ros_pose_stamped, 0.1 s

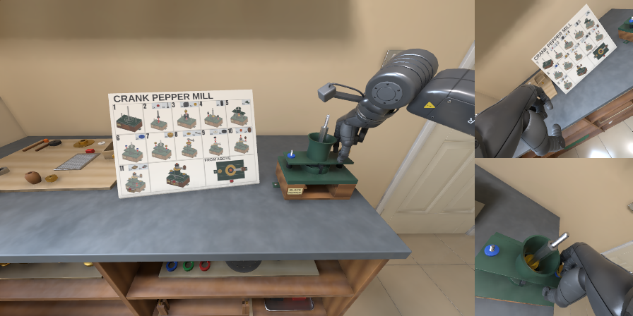R 628 -276 131, 0 0 -100, 97 -25 0, 23, tips 15 20 124, 15 73 126, 6 43 74, -10 40 66, -22 39 59. L 344 316 302, 0 0 -100, -100 -1 0, 18, tips 17 -24 106, 17 -70 108, 6 -44 74, -10 -40 66, -21 -39 59. Base. Head 0 17. Camera 216 1 365, 85 0 -52, 0 -100 0
right_pose: {position: {x: 0.6284, y: -0.2760, z: 0.1315}, orientation: {x: 0.790, y: 0.613, z: -0.003, w: 0.001}}
right_gripper: {position: 0.0231}
right_thumb: {thumb_x: 0.0147, thumb_y: 0.0199, thumb_z: 0.1243}
right_index: {index_x: 0.0152, index_y: 0.0727, index_z: 0.1256}
right_middle: {middle_x: 0.0061, middle_y: 0.0433, middle_z: 0.0740}
right_ring: {ring_x: -0.0101, ring_y: 0.0405, ring_z: 0.0662}
right_little: {little_x: -0.0216, little_y: 0.0394, little_z: 0.0594}
left_pose: {position: {x: 0.3440, y: 0.3164, z: 0.3023}, orientation: {x: 0.710, y: -0.705, z: 0.001, w: 0.002}}
left_gripper: {position: 0.0177}
left_thumb: {thumb_x: 0.0169, thumb_y: -0.0241, thumb_z: 0.1064}
left_index: {index_x: 0.0171, index_y: -0.0699, index_z: 0.1081}
left_middle: {middle_x: 0.0065, middle_y: -0.0438, middle_z: 0.0737}
left_ring: {ring_x: -0.0099, ring_y: -0.0402, ring_z: 0.0662}
left_little: {little_x: -0.0211, little_y: -0.0389, little_z: 0.0595}
base: {forward: 0.0000, left: 0.0000, turn_left: 0.000}
head: {pan: -0.001, tilt: 0.297}

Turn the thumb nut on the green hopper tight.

right_pose: {position: {x: 0.6301, y: -0.2986, z: 0.1314}, orientation: {x: 0.790, y: 0.613, z: -0.003, w: 0.000}}
right_gripper: {position: 0.0239}
right_thumb: {thumb_x: 0.0146, thumb_y: 0.0199, thumb_z: 0.1243}
right_index: {index_x: 0.0151, index_y: 0.0749, index_z: 0.1260}
right_middle: {middle_x: 0.0065, middle_y: 0.0440, middle_z: 0.0739}
right_ring: {ring_x: -0.0101, ring_y: 0.0405, ring_z: 0.0655}
right_little: {little_x: -0.0214, little_y: 0.0391, little_z: 0.0594}
left_pose: {position: {x: 0.3442, y: 0.3164, z: 0.3025}, orientation: {x: 0.709, y: -0.705, z: 0.001, w: 0.002}}
left_gripper: {position: 0.0180}
left_middle: {middle_x: 0.0065, middle_y: -0.0439, middle_z: 0.0734}
left_ring: {ring_x: -0.0100, ring_y: -0.0403, ring_z: 0.0656}
left_little: {little_x: -0.0207, little_y: -0.0388, little_z: 0.0595}
base: {forward: 0.0003, left: 0.0001, turn_left: 0.000}
head: {pan: 0.000, tilt: 0.299}
